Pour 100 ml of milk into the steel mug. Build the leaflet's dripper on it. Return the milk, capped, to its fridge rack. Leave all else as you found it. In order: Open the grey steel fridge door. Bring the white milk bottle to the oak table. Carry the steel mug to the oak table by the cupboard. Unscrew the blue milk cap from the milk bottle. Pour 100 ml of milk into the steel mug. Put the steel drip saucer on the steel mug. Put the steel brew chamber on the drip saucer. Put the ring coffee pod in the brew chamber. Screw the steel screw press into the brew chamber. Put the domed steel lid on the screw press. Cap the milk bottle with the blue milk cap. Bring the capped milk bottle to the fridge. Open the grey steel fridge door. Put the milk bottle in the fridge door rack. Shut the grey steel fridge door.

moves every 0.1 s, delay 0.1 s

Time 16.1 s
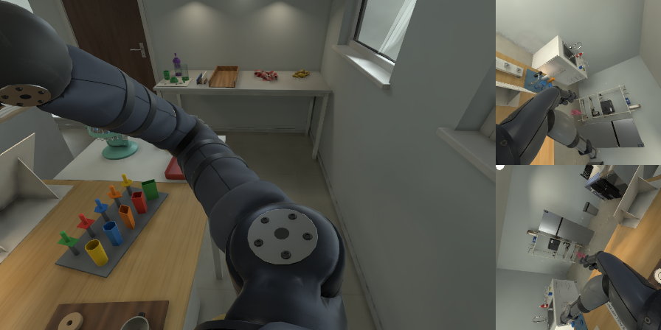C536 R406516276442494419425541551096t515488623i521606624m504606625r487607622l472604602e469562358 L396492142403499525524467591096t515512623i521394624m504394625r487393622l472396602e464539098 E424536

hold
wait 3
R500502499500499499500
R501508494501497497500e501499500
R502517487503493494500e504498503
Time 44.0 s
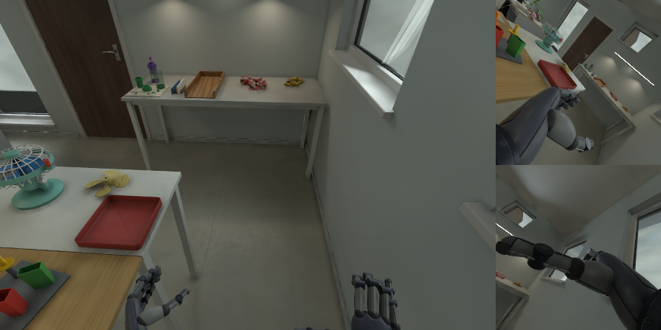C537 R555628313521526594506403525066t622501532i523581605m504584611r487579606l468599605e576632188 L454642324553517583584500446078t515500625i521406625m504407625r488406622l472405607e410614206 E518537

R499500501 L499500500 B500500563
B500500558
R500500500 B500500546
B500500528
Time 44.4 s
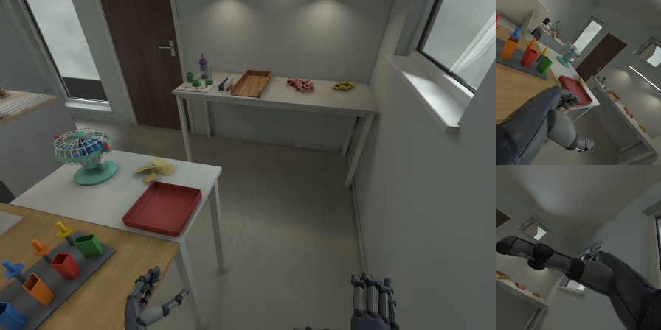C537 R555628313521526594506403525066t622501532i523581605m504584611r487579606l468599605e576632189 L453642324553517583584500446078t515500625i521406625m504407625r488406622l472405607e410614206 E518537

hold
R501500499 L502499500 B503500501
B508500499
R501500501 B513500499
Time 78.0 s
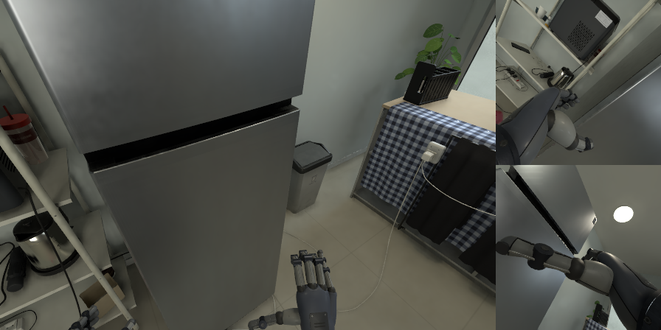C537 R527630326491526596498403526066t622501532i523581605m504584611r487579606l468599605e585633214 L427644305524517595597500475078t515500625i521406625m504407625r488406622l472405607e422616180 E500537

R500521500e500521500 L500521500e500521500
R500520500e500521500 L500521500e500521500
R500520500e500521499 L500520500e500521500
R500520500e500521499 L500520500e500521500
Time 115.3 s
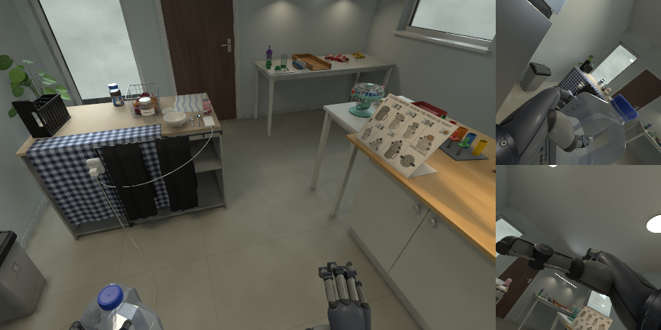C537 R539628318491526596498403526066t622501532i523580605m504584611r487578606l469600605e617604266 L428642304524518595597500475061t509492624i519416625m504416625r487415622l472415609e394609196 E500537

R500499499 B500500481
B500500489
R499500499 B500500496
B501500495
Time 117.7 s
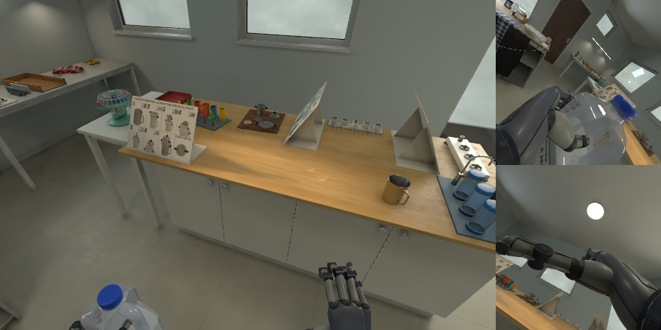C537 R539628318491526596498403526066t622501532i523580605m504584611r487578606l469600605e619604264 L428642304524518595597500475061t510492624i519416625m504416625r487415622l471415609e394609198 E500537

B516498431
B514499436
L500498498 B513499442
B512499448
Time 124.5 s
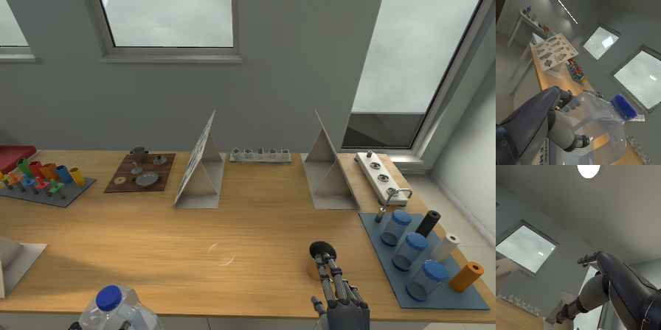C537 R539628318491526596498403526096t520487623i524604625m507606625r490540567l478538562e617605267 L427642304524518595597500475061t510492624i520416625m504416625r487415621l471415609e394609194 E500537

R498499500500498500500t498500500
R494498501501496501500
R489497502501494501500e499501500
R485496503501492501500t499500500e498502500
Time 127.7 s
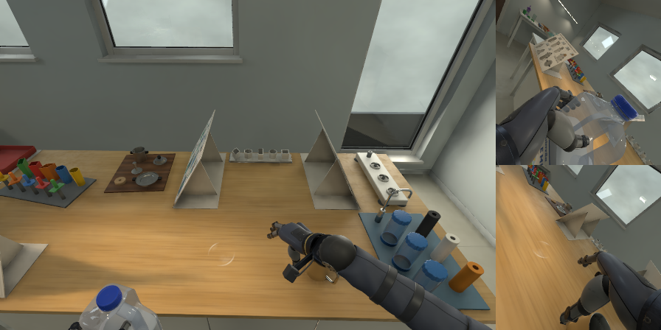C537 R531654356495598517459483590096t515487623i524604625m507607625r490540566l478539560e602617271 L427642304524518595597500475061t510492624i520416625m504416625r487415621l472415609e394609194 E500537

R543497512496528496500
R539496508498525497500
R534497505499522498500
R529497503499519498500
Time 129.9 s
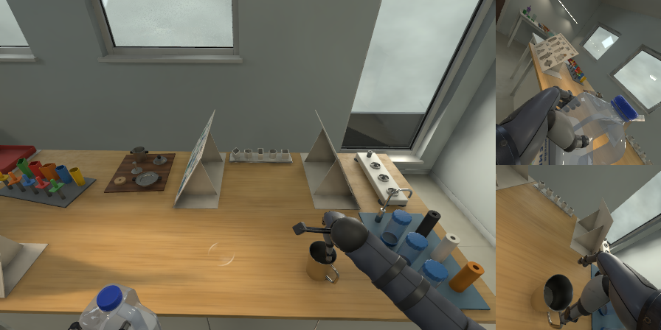C537 R559654362510599509519489598096t515487623i524604625m507607625r490540566l478539560e599620269 L427642304524518595597500475061t509492624i520416625m504415625r487414621l472414609e394609194 E500537

R499525497 Lt513451487
R499524498500500501500
R499523498
R500521498
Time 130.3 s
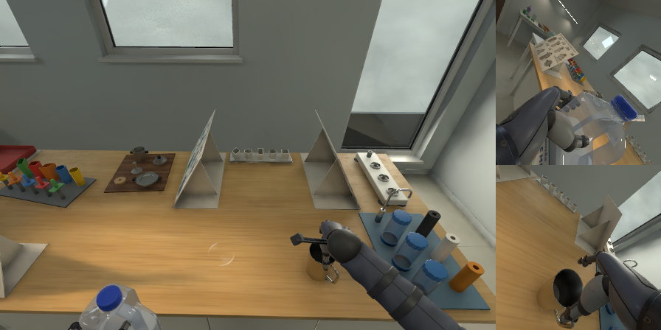C537 R558664361509599509519490598096t515487623i524604625m507607625r490540566l478539560e597623267 L427642304524518595597500475061t509492624i520416625m504415625r487414621l472414609e394609194 E500537

R500516498
R500512498
R500506499
hold
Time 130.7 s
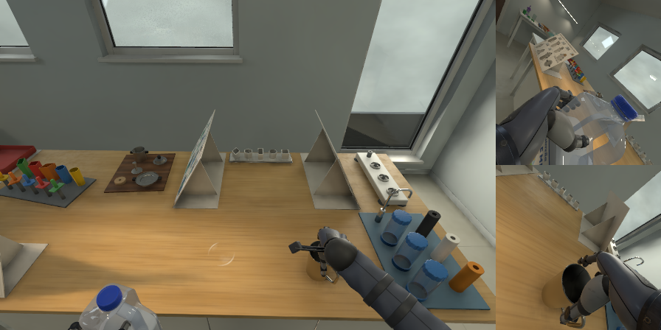C537 R558670361509599509519490598096t515487623i524604625m507607625r490540566l478539560e596624265 L427642304524518595597500475061t509492624i520416625m504415625r487414621l472414609e394609194 E500537

hold
Rt500507502i500497501m500497501
Rt500517502i500489501m500488501
Rt500516501i500488500m500488500
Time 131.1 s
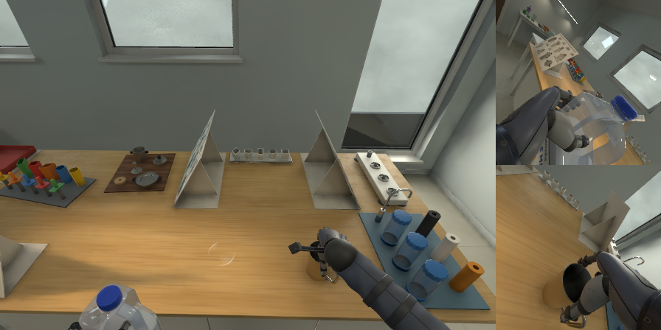C537 R558670361509599509519490598091t515495625i524599626m507602626r490540566l478539560e596624265 L427642304524518595597500475061t509492624i520416625m504415625r487414621l472414609e394609194 E500537

Ri500491499m500489499
Rt500500501i500503500m500501500
Rt501511501i499498501m500498500r500500498l501501498
Rt501523500i499491502m499492500r500500497
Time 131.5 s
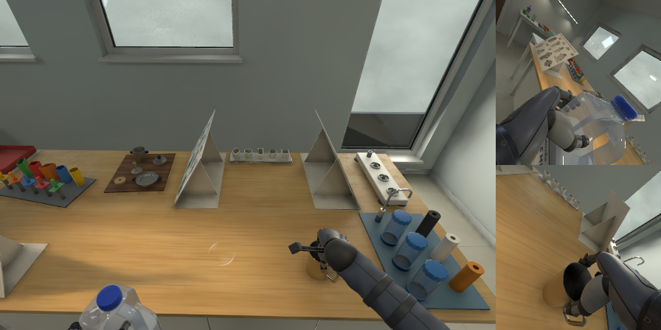C537 R558670361509599509519490598078t515502625i524596626m507595626r490540566l478539559e596624265 L427642304524518595597500475061t509492624i520416625m504415625r487414621l472414609e394609194 E500537

Rt501528498i499487501m499488499r500500497l501501497
Ri499486501r500500497
Rt501528497i499484500m500486499r500500497l501500498
Rr500500497l500500498
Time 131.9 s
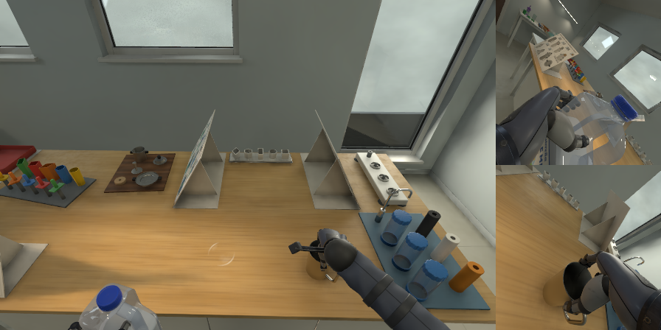C537 R558670361509599509519490598074t515505625i523594626m506593625r490540562l479540556e596624265 L427642304524518595597500475061t509492624i520416625m504415625r487414621l472414609e394609194 E500537

Rr500500497l500500498
hold
R501498499r500501497l500501498 Lt514451487
R501486499
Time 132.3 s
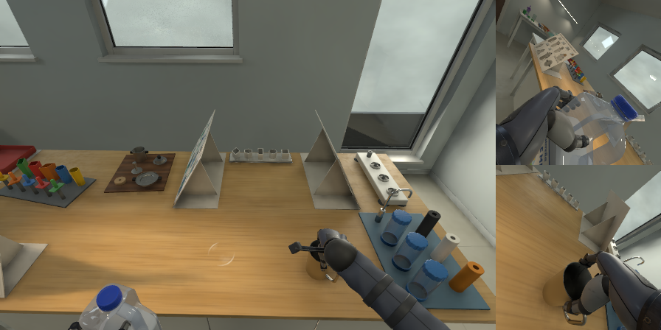C537 R558670361509599509519490598073t515504625i523593625m506593625r490540559l479540554e596624265 L427642304524518595597500475061t509492624i520416625m504415625r487414621l472414609e394609194 E500537

R500471499
R499462497r500501498l500501498
R499462493e509491506
R498467487500494500500
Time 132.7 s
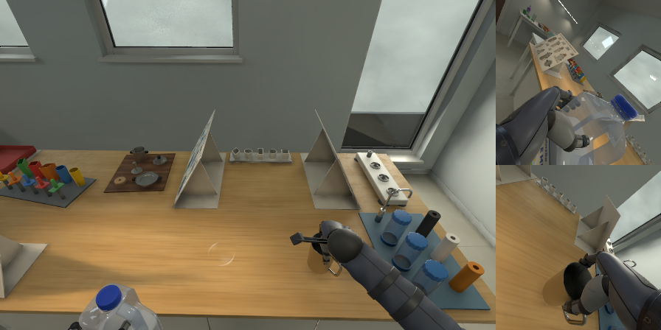C537 R558656360509599509519490598073t515504625i523593625m506593625r490542556l478541551e598621267 L427642304524518595597500475061t510492624i520416625m504416625r487415621l472415609e394609194 E500537

R497473482500486500500i499486501r499502499
R497479476499482500500
R496481472500481500500
R494482470500481500500
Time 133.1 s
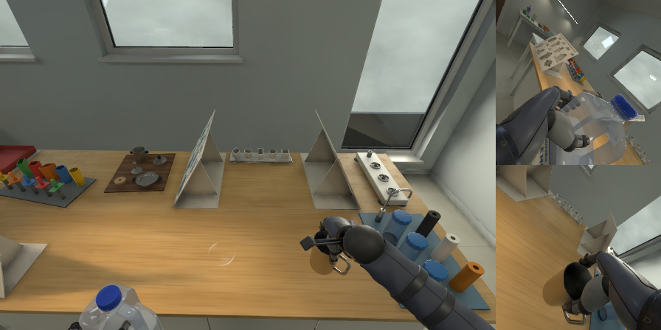C537 R556646350507599511496489599073t515504625i523593625m506593625r490543555l478542551e608616263 L427642304524518595597500475061t510492624i520416625m504416625r487415621l472415609e394609194 E500537

R494482469499481500500
R494482470499481501500
R494483470500481501500
R495483471500481501500
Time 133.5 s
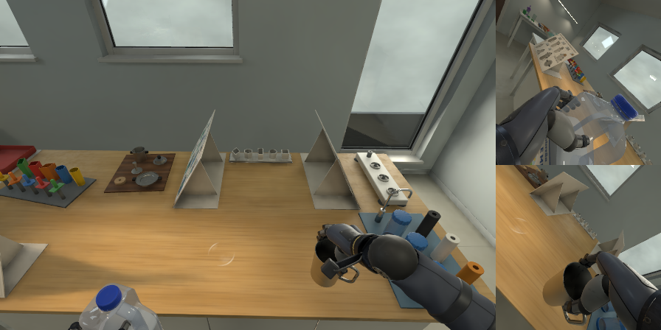C537 R553639338504599512468490594073t515504625i523593625m506593625r490543555l478542551e619607256 L427642304524518595597500475061t510492624i520416625m504416625r487415621l472415609e394609194 E500537

R495483471500482500500
R497488480500488500500
R499495491
R500499499499499501500
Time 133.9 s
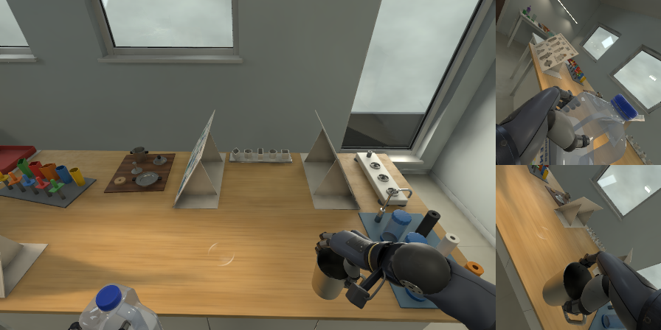C537 R551634330502599513452490587073t515504625i523593625m506593625r490543555l478542551e625600253 L427642304524518595597500475061t510492624i520416625m504416625r487415621l472415609e394609195 E500537

hold
hold
Lt512451487
Le508501493
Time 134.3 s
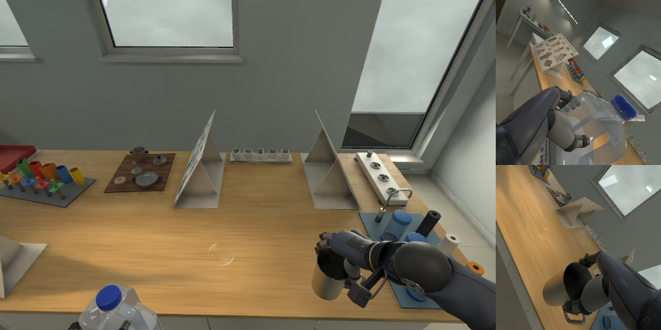C537 R551634330501599512451490587073t515504625i523593625m506593625r490543555l478542551e625600253 L427642304524518595597500475061t510492624i520416625m504416625r487415621l472415609e394609194 E500537

Le519504484
Le526505479
Le528504479
Le525503484
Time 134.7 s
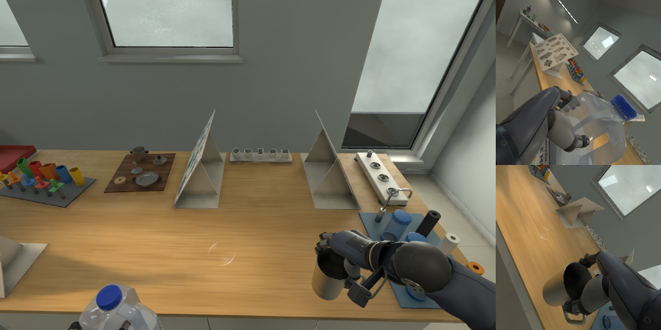C537 R551634330501599512452490587073t515504625i523593625m506593625r490543555l478542551e625600253 L427642304524518595597500475061t510492624i520416625m504416625r487415621l472415609e404611187 E500537

hold
hold
hold
hold
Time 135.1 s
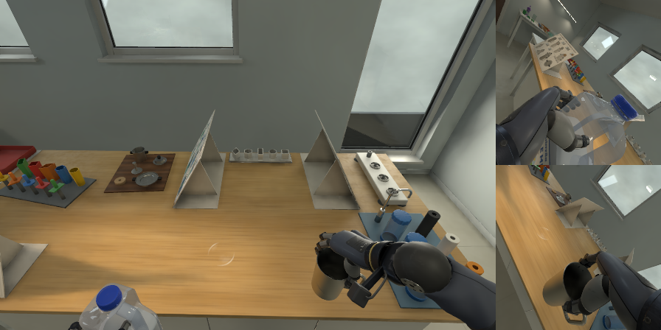C537 R551634330501599512452490587073t515504625i523593625m506593625r490543555l478542551e625600253 L427642304524518595597500475061t510492624i520416625m504416625r487415621l472415609e407612185 E500537

B500500505
R501499498 B500500512
B500500520
R499499499 B500500527
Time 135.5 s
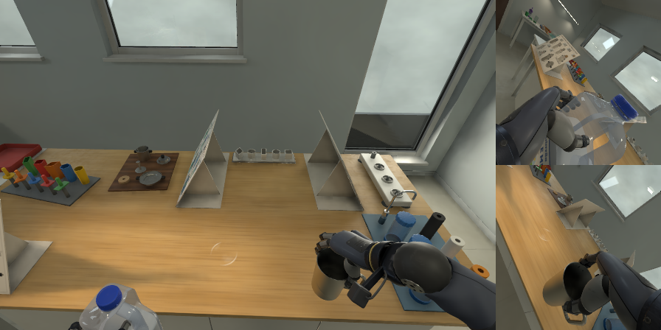C537 R551634330501599512452490587073t515504625i523593625m506593625r490543555l478542551e625600253 L427642304524518595597500475061t510492624i520416625m504416625r487415621l472415609e407612185 E500537

L499498498 B500500535
B500500542
B500500548
B500500554
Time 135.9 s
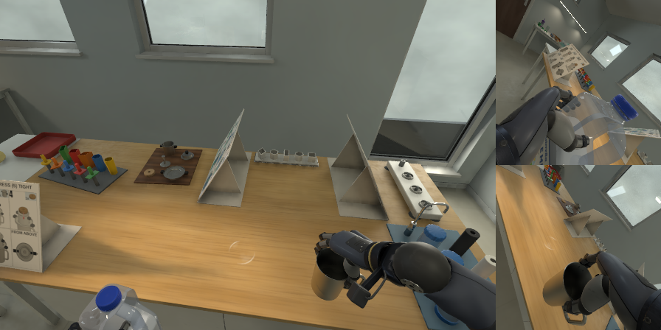C537 R551634330501599512452490587073t515504625i523593625m506593625r490543555l478542551e625600253 L427642304524518595597500475061t510492624i520416625m504416625r487415621l472415609e407611185 E500537

B500500560
R500499500 B500500565
B500500569
B500500573
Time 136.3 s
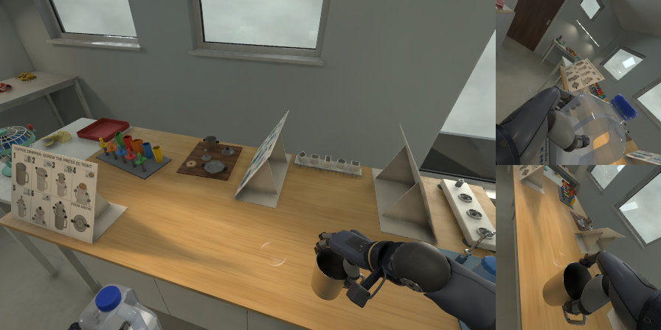C537 R551634330501599512452490587073t515504625i523593625m506593625r490543555l478542551e625601254 L427642304524518595597500475061t510492624i520416625m504415625r487415621l472415609e407611185 E500537

L500497498 B500500577
R500499498t500528497m501488499 B500500581
B500500583
R500499499500499500500 B500500584
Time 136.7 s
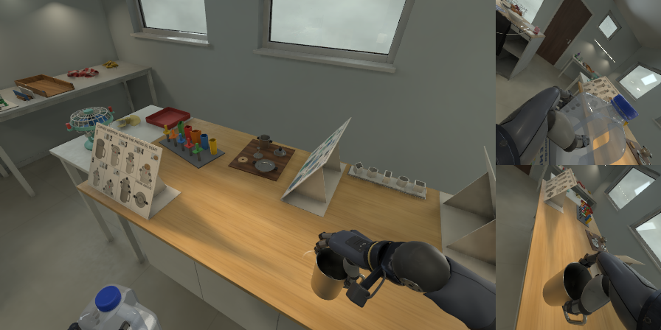C537 R551634330501599512452490587073t514504625i524593625m506593625r490543555l478542551e625601254 L427642303524518595597500475061t510492624i520416625m504415625r487415621l472415609e407611185 E500537

B500500585
B500500585
Rt503528498i498486501 B500500585
L500498498 B500500584
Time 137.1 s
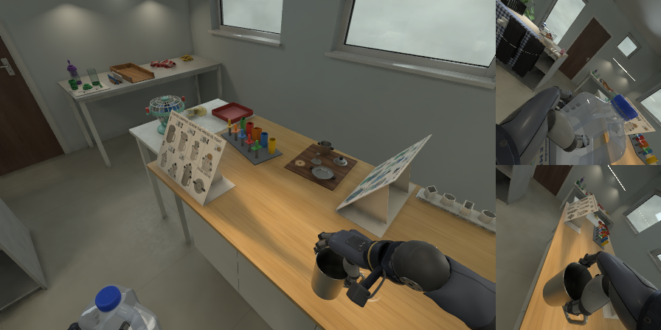C537 R551634330501599512451490586073t513504625i524593626m506593625r490543555l478542551e625600254 L427642303524518595597500475061t510492624i520416625m504415625r487415621l472415609e407611184 E500537

B500500582
B500500579
L501497499 B500500576
Lt511451487m502516497 B500500573
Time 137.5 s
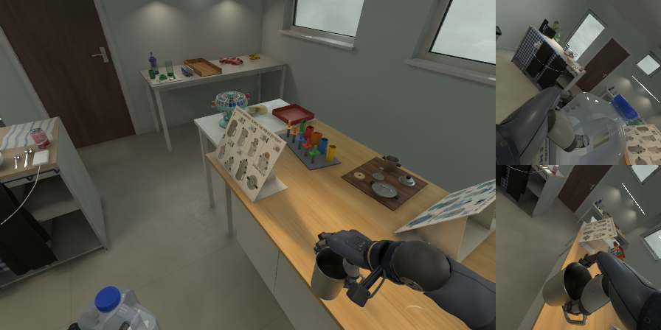C537 R551634330501599512451490587074t514504625i523593626m506593625r490543555l478542551e625600254 L427642303524518595597500475061t510492624i520416625m504415625r487415621l472415609e407611184 E500537

B500500568
R501499498 B500500563
B500500557
B500500552
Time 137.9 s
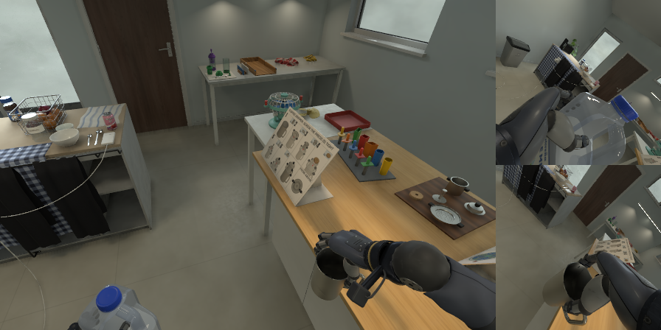C537 R551634330501599512451490587074t514504625i523593626m506593625r490543555l478542551e625600254 L427642303524518595597500475061t509492624i520416625m504415625r487414621l472414609e407611185 E500537

B500500545
B500500538
R502500499 B500500531
B500500525
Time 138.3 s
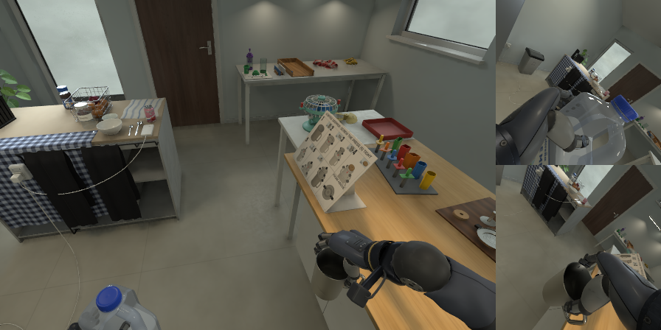C537 R551634330501599512451490586074t514504625i523593626m506593625r490543555l478542551e625600254 L427642303524518595597500475061t509492624i520416625m504415625r487414621l472414609e407611185 E500537

Rt503529498 L502497500 B500500517
R502499498501501500500 B500500509
B501500503
R501499499 Lt513451487 B505500500
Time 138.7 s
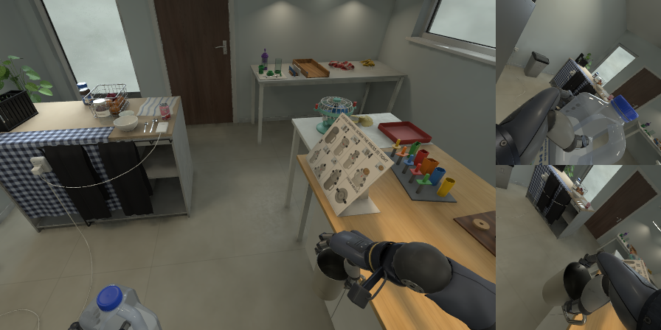C537 R551634330501599513452490587074t515504625i523593626m506593625r490543555l478542551e625600253 L427642304524518595597500475061t508492624i520416625m504415625r487414621l472414609e407611185 E500537

L501498499 B510500500
B516500500
B521500500
B527500500
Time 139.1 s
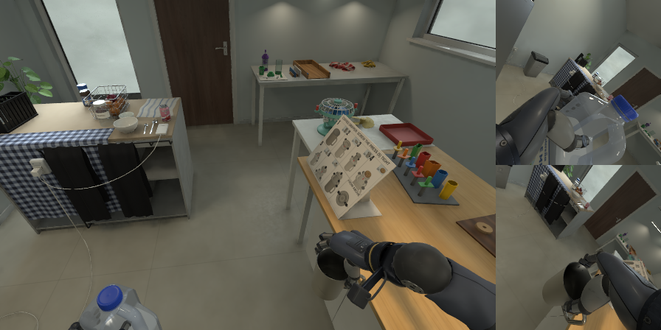C537 R551634330501599513452489587074t515504625i523593626m506593625r490543555l478542551e625600254 L427642304524518595597500475061t509492624i520416625m504415625r487414621l472414609e407612185 E500537

B532500501
B538500502
B542500502
B547500501
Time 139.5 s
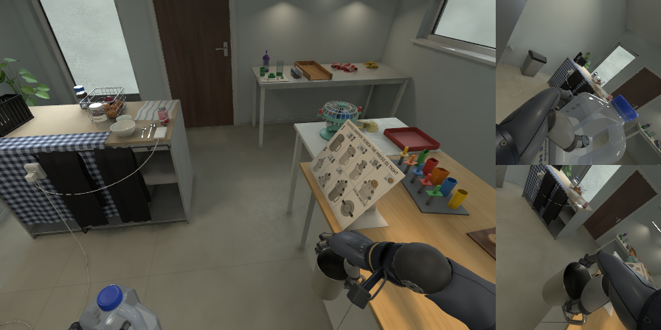C537 R551634330501599513452489587074t515504625i523593626m506593625r490543555l478542551e625600254 L427642304524518595597500475061t509492624i520416625m504415625r487414621l472414609e407612185 E500537

B551500502
B556500502
B559500502
B563500502
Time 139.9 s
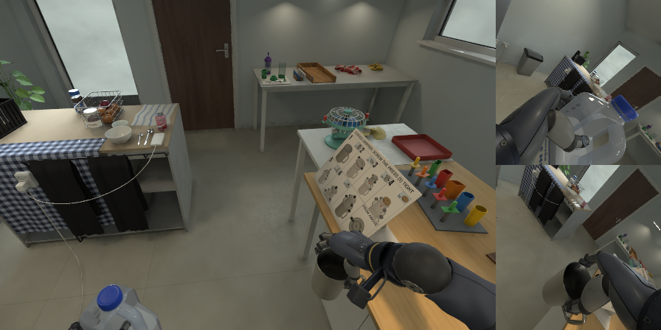C537 R551634330501599513452490587074t515504625i523593626m506593625r490543555l478542551e625600253 L427642304524518595597500475061t509492624i520416625m504415625r487414621l472414609e407612185 E500537

B566500502
B568500502
B570500503
Lt514451487l499503501 B572500503
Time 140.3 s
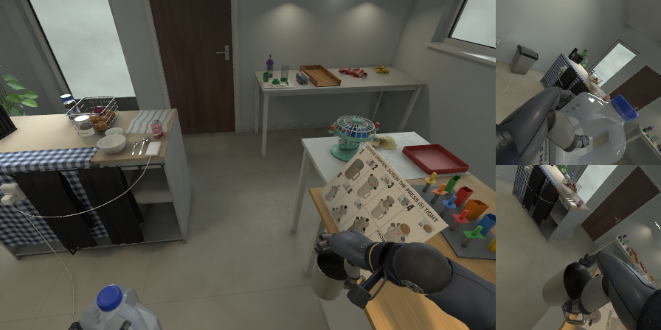C537 R551634330501599513452490587074t515504625i523593626m506593625r490543555l478542551e625600253 L427642304524518595597500475061t509492624i520416625m504415625r487414621l472414609e407612185 E500537

B574500503
B575500503
Ll501501500 B575500503
B575500503
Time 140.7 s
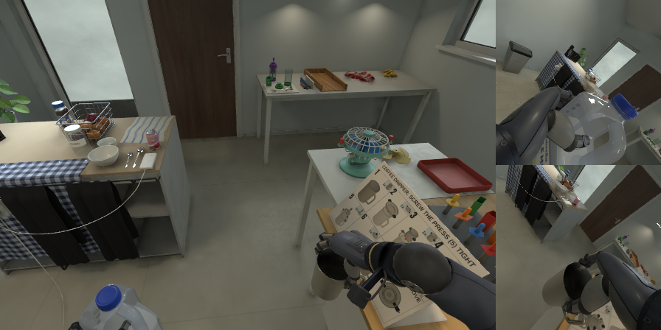C537 R551634330501599513452490587074t515504625i523593626m506593625r490543555l478542551e625600253 L427642304524518595597500475061t510492624i520416625m504415625r487415621l471415609e407611185 E500537

B575500503
B574500502
B573500502
B571500503
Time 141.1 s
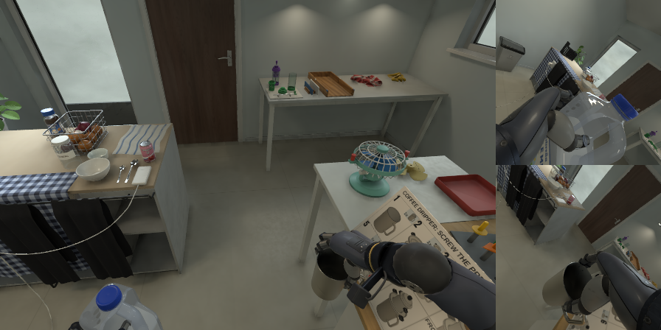C537 R551634330501599513452490587074t515504625i523593626m506593625r490543555l478542551e625600253 L427642304524518595597500475061t510492624i520416625m504415625r487415621l472414609e407612185 E500537

B569501503
B566500502
B563500500
B560500501
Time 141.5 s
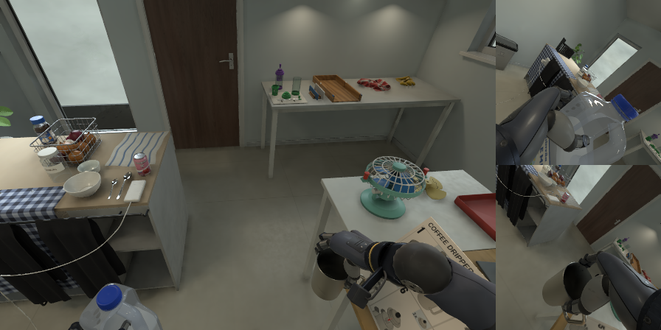C537 R551634330501599512452490587074t515504625i523593626m506593625r490543555l478542551e625600253 L427642304524518595597500475061t510492624i520416625m504415625r487415621l472414609e407611184 E500537

Lt511451487l500502500 B557500503
B553500502
B549500502
B544500502
